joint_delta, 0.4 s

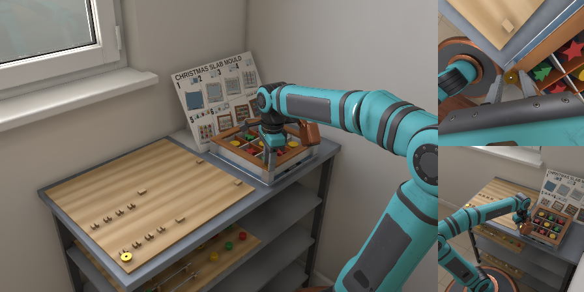R joints 43 -18 125 0 74 102, 350 -267 84, 0 0 -100, 58 -82 0, 34. Camera 114 743 753, 32 -80 -51, -93 -38 1

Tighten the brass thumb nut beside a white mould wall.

R501499502500496481478
